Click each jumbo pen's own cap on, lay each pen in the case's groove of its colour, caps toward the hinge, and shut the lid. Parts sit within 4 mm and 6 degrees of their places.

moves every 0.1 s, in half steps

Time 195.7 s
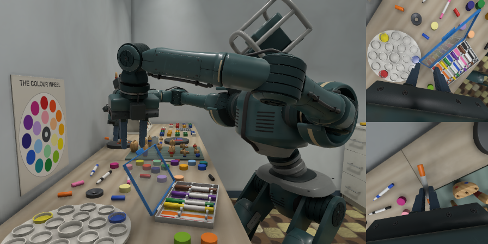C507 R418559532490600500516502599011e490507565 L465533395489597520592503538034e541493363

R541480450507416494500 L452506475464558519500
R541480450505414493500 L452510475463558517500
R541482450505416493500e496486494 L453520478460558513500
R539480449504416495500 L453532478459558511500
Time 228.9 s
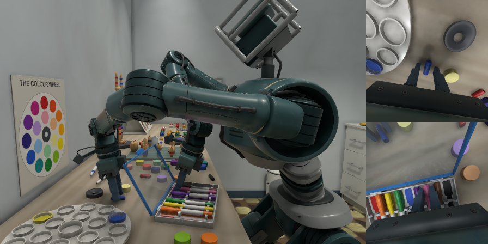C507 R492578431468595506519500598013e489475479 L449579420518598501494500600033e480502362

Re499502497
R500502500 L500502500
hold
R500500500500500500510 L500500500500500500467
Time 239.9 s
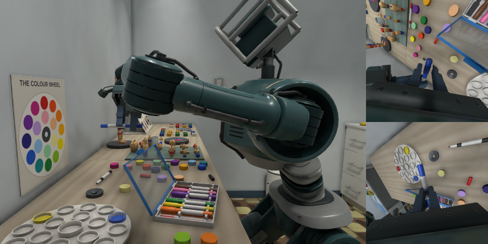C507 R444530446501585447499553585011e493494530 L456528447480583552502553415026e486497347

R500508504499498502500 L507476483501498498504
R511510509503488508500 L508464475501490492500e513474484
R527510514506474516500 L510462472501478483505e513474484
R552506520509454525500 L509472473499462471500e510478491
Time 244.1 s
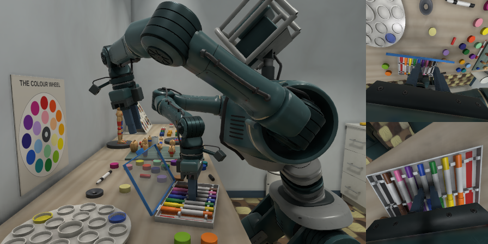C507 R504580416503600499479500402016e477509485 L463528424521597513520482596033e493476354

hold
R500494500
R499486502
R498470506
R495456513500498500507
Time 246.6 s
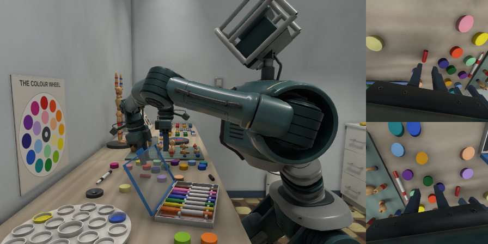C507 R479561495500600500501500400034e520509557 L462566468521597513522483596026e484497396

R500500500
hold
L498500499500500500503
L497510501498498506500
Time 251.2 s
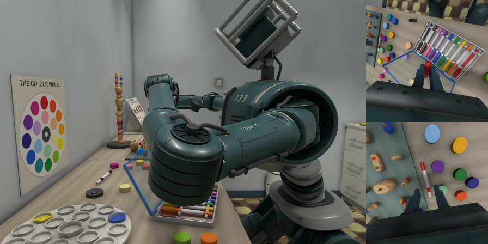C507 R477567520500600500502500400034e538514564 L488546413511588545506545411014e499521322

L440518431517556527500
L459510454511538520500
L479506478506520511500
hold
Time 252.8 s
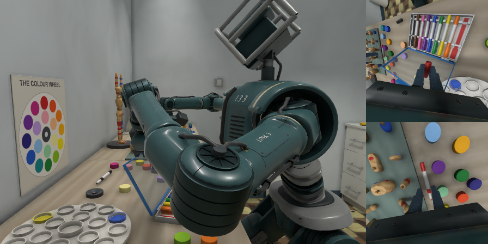C507 R477569520500600500502500400023e538515564 L480548405512586549479550416014e506527315

R503550499500500500496
R500548500e496502498
R500540500e496500498
R500528500e496500500
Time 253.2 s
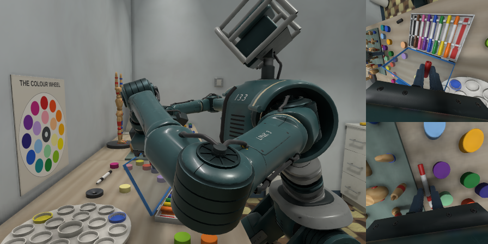C507 R477580520500600500502500400019e538515564 L480548405512586549479550416014e506526315

R500516500
R500506500
hold
hold
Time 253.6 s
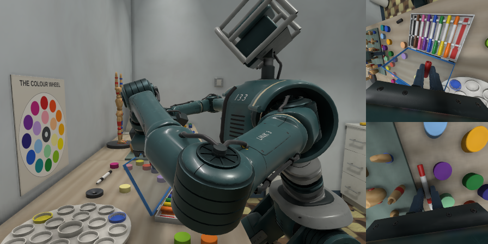C507 R477581520500600500502500400019e538516564 L480548405512586549479550416014e506526315

R500500500500500500481
hold
hold
hold
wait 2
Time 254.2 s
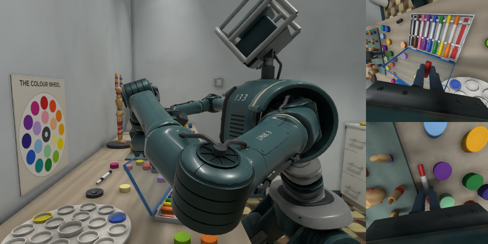C507 R477581520500600500502500400011e538516564 L480548405512586549479550416014e506526315

R500486500 L496496509500496500500
R501468498 L494488519500490500500
R502446490496498498500 L488476534501482503500
R507430477493496495500 L482468547503476503500
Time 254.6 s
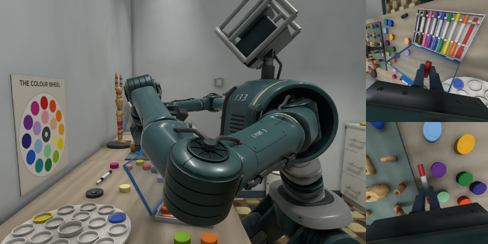C507 R478573519500600498503498400011e538515564 L478545410506586550487550415014e503525317

R512420451485492494500 L479464554506472502500
R519420425478486491500 L478464558506470500500
R524422406472482490500 L478462558508468501500
R527424396468482489500e467478490 L477460560507468503500
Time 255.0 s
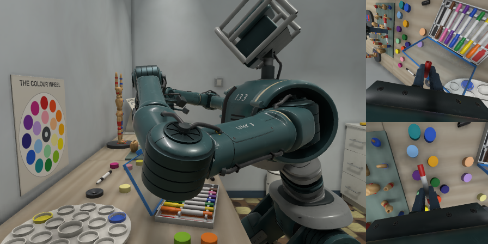C507 R482556502507598482513481403011e534512562 L474537422494584554505555416014e496521325

R527426394465482490500e464474487 L478460558508470501500
R526426392465482490500 L478460558510470502500
R526426392463482491500 L478462556513470501500
R526426392462484493500 L478464556513472501500
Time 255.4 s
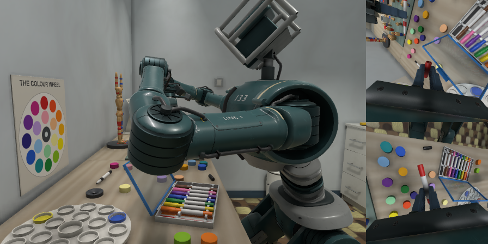C507 R488540479518590460523456413011e525507559 L469528434481579558523561424014e490516334

R525430395464486493500 L483476549509478499500
R523436399466486494500e458480476 L490488544506484500500
R516456411471488496500e464482478 L497502533506490500500
R506480429481494499500 L502512525
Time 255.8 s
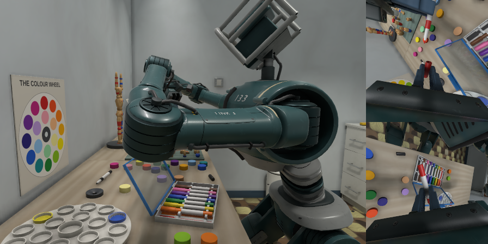C507 R492528459525579443529438427011e516503554 L467527443475576559530564430014e486514341

R498500454489498500500 L506514518
R496508474 L504510510
R498508490
L502502501
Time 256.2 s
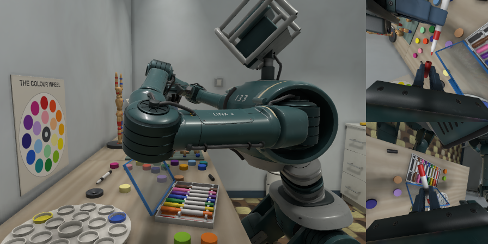C507 R491529454525577441530436429011e512503551 L468528445475576560530565430014e485515343

hold
hold
R496500498 L501504503499500502500
R494500498 L503508503499498502500
R493500497 L507508505
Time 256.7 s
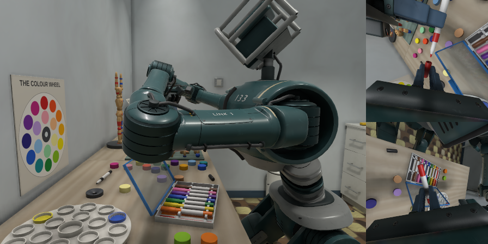C507 R491529454525577441530436429011e512503551 L468529445474576559530565430014e485515343

R491500496 L509504504
R487500495 L513500505
R485500494 L515498506
R485500494 L515500506
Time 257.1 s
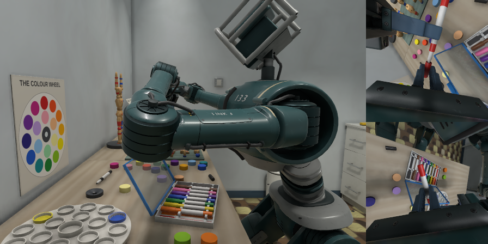C507 R488529453525577441530436429011e510503550 L471530447474576559530565430014e484515344

R485500494 L515500506
R483500493 L515500506
R485500494 L515500506
R487500495 L513500505
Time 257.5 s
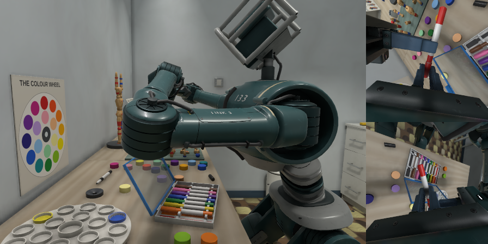C507 R486529452526577442530436429011e507503548 L473530447473576559530565430014e484514345

R483498493 L518498510500502500500
R478498491 L525498513
R474500489 L531500515
hold
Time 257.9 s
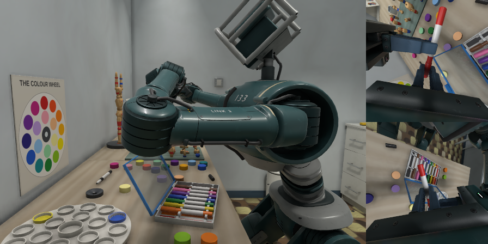C507 R485530451529577443530436429011e506503547 L473530447470577557531564430014e484513346

L530500517
R477498493
hold
R479498493
R484498496 L523498512
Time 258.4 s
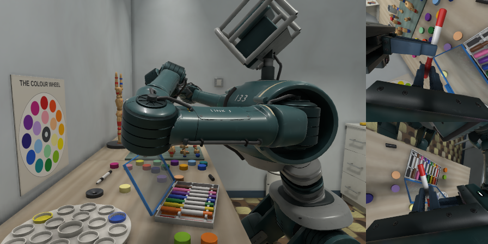C507 R485530451529577443530436429011e505503546 L473530447469577556531564430014e484513346

R490498498 L516498509
R494498500 L510500507
R497500501 L505500504502506494512
hold
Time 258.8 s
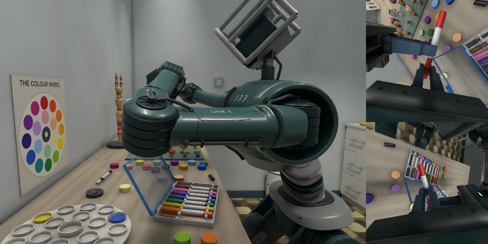C507 R485529451526577441529436429011e507503548 L474530448473577558530564429020e484513346

R502500501
hold
hold
hold
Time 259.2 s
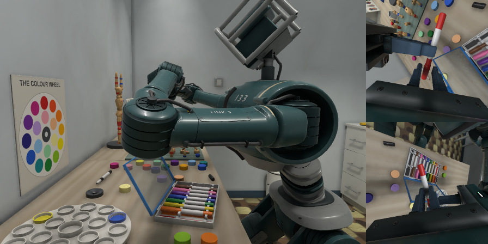C507 R485529451525577441530436429011e507504548 L474530448474577559530564429026e484514346

R499502502 L503490493
R499506502 L506478481500500500505
R502510490504504500500e497490497 L505470457
R507510468509510499500e484478482 L502472434500500500506
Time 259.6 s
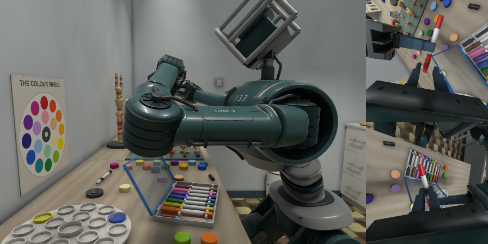C507 R485531450524578442528437427011e507503548 L475525442474577559530564429034e485512342

R514506432515518500500e460462455 L493482408
R522504403522524500500e442442426 L481496390
R527504385526530500500e437422397 L473508378
R529504380525532502500e446412377 L472512375
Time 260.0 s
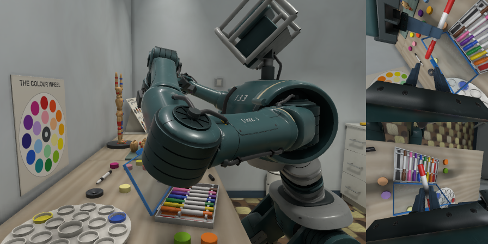C507 R489532432516585450516448416011e496491533 L472524421474576559530564430034e497516323

R529510380523534503500e460414364 L470514375
R526522387520532504500e475426359 L470514376500500500500
R523550405516528503500e484450369 L471514384
R518576421512524503500e487472382 L474512398
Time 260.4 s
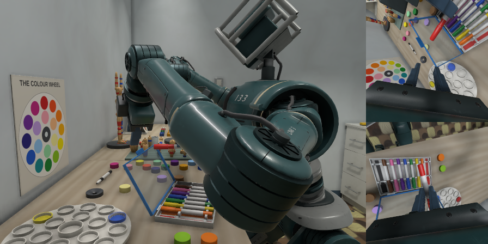C507 R496540407503593463495463407011e490476504 L465527392474576559530565430034e516520307

R515598435509520504500e488492391 L483508428
R513610443509516504500e489506391 L490504457
R513612449507516503500e495516394 L495502481
R511602453506514502500e501522400 L498502495
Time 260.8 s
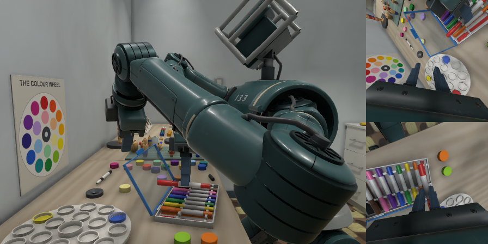C507 R499562394496595469485469406011e488476480 L463528384474577559530564429034e524520303

R508578465504512502500
R506552476504508502500
R501526487
hold
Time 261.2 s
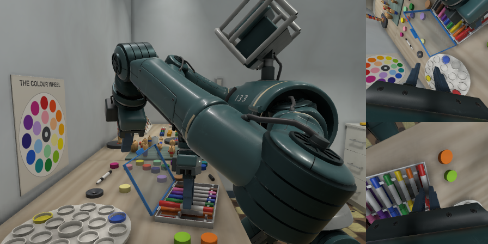C507 R499572390494596472481471406011e489480468 L463528384474577559530564429034e523521303

hold
hold
hold
R499504502
R497510501
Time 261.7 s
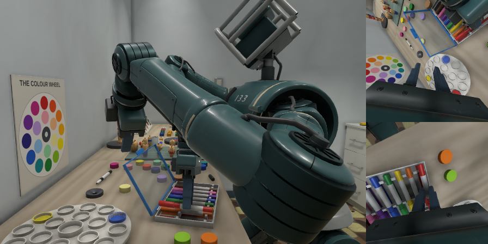C507 R499572390494596472481471406011e489480468 L463528384474577559530564429034e523520303

R497516501499500497500
R497520501
R499522502
R500520500
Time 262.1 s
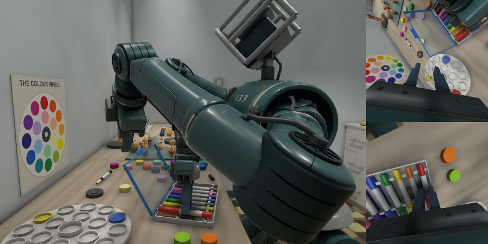C507 R499576390495596471481471406011e487483468 L463528384474577559530564429034e523520303

R500516500
R500510500500500500510
R500504500500500500505
R500502500
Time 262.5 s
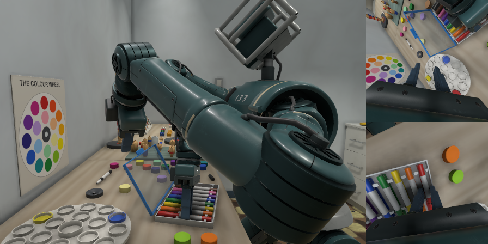C507 R499578390495596471481471406016e487484467 L463528384474577559530564429034e523520303

hold
hold
hold
hold
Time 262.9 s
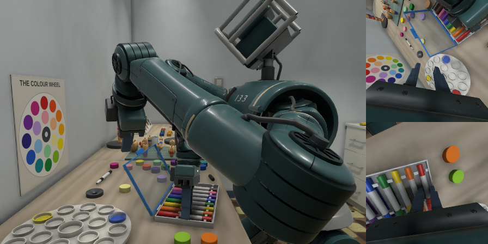C507 R499578390495596471481471406016e487484467 L463528384474577559530564429034e523520303

hold
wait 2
R501496503
R501486503e505488504
R498466506501504498500e505478515
